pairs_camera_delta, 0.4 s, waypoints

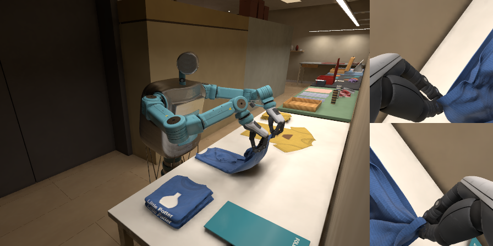R 318 118 945, -3 93 36, 92 17 -36, 0, tips 14 40 125, 22 51 126, 6 45 124. L 460 59 1100, -2 93 38, -57 -32 76, 0, tips 14 -43 124, 22 -53 126, 4 -43 122. Base. Camera 1413, -1 -94 -34

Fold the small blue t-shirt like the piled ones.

R: position x=+30 y=+35 z=-9 rotation rx=+0.7 ry=-0.6 rz=+1.9 thumb thumb_x=+6 thumb_y=+34 thumb_z=-17 index index_x=-4 index_y=-24 index_z=-13 middle middle_x=-1 middle_y=-8 middle_z=-5 | L: position x=+30 y=+31 z=+1 rotation rx=+1.6 ry=-0.4 rz=+1.0 thumb thumb_x=+5 thumb_y=-32 thumb_z=-17 index index_x=-4 index_y=+26 index_z=-13 middle middle_x=+1 middle_y=+5 middle_z=-3
